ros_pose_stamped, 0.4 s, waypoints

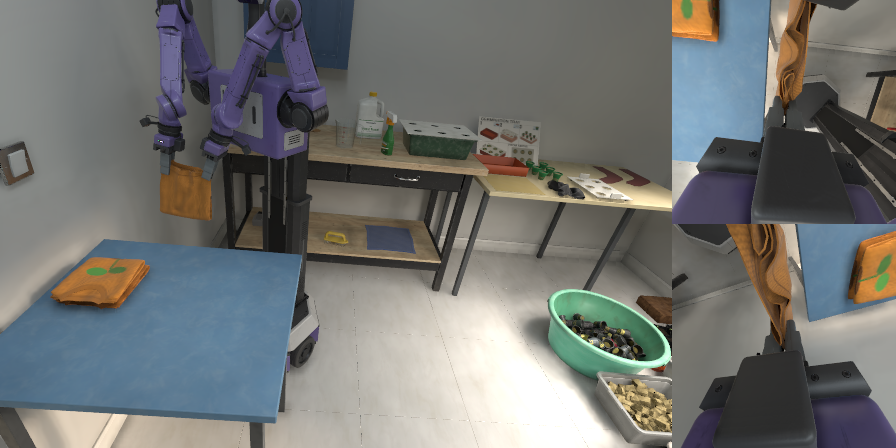R 374 -98 1040, 14 -12 -98, 87 48 7, 9. L 308 23 1039, 22 -27 -94, -87 -49 -7, 7. Base. Camera 1014 950 1507, -75 -45 -49, -55 83 9
right_pose: {position: {x: 0.3745, y: -0.0981, z: 1.0399}, orientation: {x: 0.508, y: 0.856, z: -0.017, w: 0.093}}
right_gripper: {position: 0.0091}
left_pose: {position: {x: 0.3082, y: 0.0227, z: 1.0388}, orientation: {x: 0.846, y: -0.503, z: 0.167, w: 0.060}}
left_gripper: {position: 0.0074}
base: {forward: 0.0000, left: 0.0000, turn_left: 0.000}

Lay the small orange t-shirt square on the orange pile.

right_pose: {position: {x: 0.3729, y: -0.0980, z: 1.0400}, orientation: {x: 0.508, y: 0.856, z: -0.017, w: 0.093}}
right_gripper: {position: 0.0069}
left_pose: {position: {x: 0.3073, y: 0.0233, z: 1.0398}, orientation: {x: 0.845, y: -0.504, z: 0.168, w: 0.060}}
left_gripper: {position: 0.0058}
base: {forward: 0.0918, left: 0.0000, turn_left: 0.000}
